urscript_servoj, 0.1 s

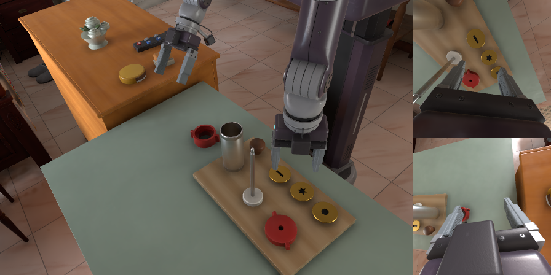R joints -15 38 40 98 -7 -39 9, 506 -48 948, 63 25 -73, 27 -96 -10, 94. L joints 28 52 15 98 1 16 24, 407 373 907, 0 -1 -100, -79 61 0, 73. Torso joints 829. Base. Camera 739 698 1452, -27 -65 -71, -87 48 -11
servoj([-0.2671, 0.6571, 0.6901, 1.7175, -0.1283, -0.6727, 0.1656]) # right
rq_move(0) # right
servoj([0.4894, 0.9020, 0.2567, 1.7064, 0.0144, 0.2800, 0.4105]) # left
rq_move(58) # left
set_torso([0.829])
set_base([0.000, 0.000, 0.0000])

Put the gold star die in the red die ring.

servoj([-0.1615, 0.8232, 0.6604, 1.5463, -0.4991, -0.7610, 0.1468]) # right
servoj([0.5364, 0.9976, 0.2924, 1.6548, 0.0340, 0.1923, 0.5534]) # left
set_base([0.000, 0.000, 0.0001])
